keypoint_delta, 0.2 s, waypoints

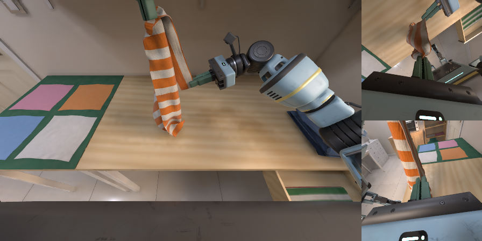R 41 242 357, -93 33 -13, -15 -3 99, 2. L -60 49 298, 16 98 -11, 67 -19 -71, 3. Base. Head 0 52. Camera 1303, 0 78 62, 100 0 0

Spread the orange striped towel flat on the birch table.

R515477490506521510507519519 L496499496492504515500501511
